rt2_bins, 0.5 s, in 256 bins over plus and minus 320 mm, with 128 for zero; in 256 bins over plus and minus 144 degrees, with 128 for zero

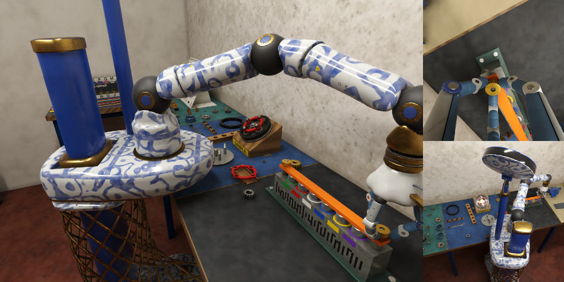R 556 -332 129, -1 0 -100, -83 56 1, 23, tips 0 -20 145, 15 10 145, -18 10 144. Base. Camera 225 -709 509, 0 91 -41, 100 -2 -4

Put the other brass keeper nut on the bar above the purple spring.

0 128 128 129 129 128 160 209 128 126 129 132 130 130 123 130 130 128 128 128
